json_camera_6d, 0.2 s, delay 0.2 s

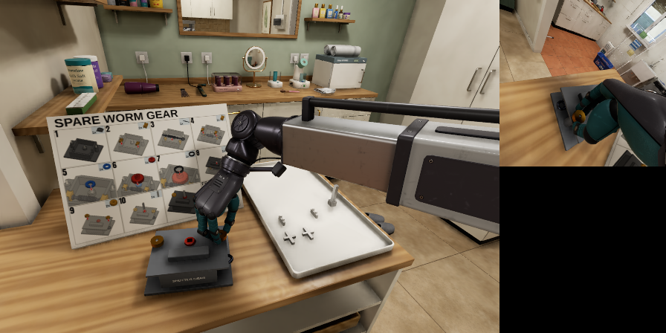R -64 144 528, -3 87 50, -66 36 -67, 19, tips 14 29 122, 23 62 123, 7 62 123, -8 31 75, -17 31 67. Base. Camera 1297, 4 -87 -50
{"arm": {"position": [-0.064, 0.144, 0.528], "rotation": [0.754, 0.346, -0.558, -0.656, 0.356, -0.666], "gripper": 0.019, "thumb": [0.014, 0.029, 0.122], "index": [0.023, 0.062, 0.123], "middle": [0.007, 0.062, 0.123], "ring": [-0.008, 0.031, 0.075], "little": [-0.017, 0.031, 0.067]}, "base": [0.000, 0.000, 0.000]}

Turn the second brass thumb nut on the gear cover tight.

{"arm": {"position": [-0.063, 0.143, 0.528], "rotation": [0.022, 0.497, -0.867, -0.999, -0.022, -0.038], "gripper": 0.003, "thumb": [0.017, 0.043, 0.118], "index": [0.022, 0.057, 0.121], "middle": [0.006, 0.054, 0.120], "ring": [-0.008, 0.029, 0.069], "little": [-0.016, 0.030, 0.060]}, "base": [0.000, 0.000, 0.000]}
